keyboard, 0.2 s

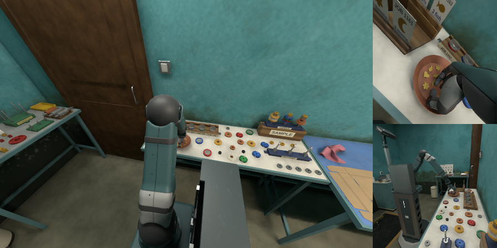R -42 690 604, -3 97 -22, 11 23 97, 4, tips 18 33 106, 19 60 106, 6 43 73. Base. Head -79 39. Camera 1497, 0 63 77, 100 0 0

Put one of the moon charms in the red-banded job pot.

> d2 w4 x2 thumb -1 1 0 index 0 -1 0 middle 0 0 -1
